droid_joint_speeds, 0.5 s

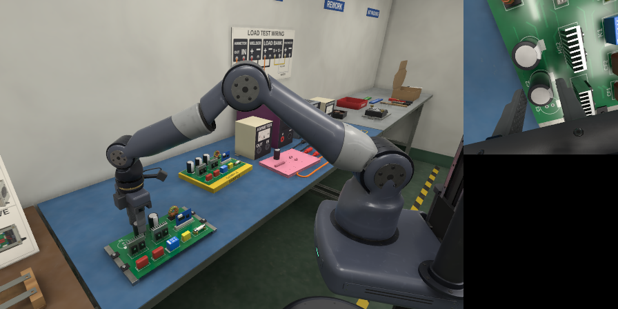R joints -8 65 49 0 65 131, 668 90 56, 0 0 -100, -85 53 -1, 41. Torso joints 493. Base. Camera 285 620 540, 19 -89 -41, -98 -21 1

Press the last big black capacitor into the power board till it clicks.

[0.24, -0.38, 0.48, 0.00, -0.10, -0.63, 0.63, 0.000, 0.000, 0.000, 0.000]
